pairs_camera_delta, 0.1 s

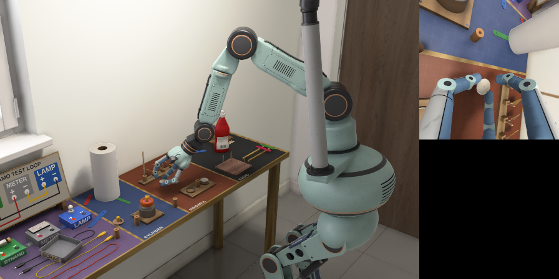R -181 148 1969, -64 73 26, -48 -63 61, 31, tips 0 -25 146, 18 11 145, -21 12 146. Camera 1021, 0 -91 -42

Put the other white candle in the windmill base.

position x=+0 y=+0 z=+0 grip=-14 thumb thumb_x=+0 thumb_y=+3 thumb_z=-1 index index_x=+0 index_y=-1 index_z=+0 middle middle_x=+4 middle_y=-3 middle_z=-2
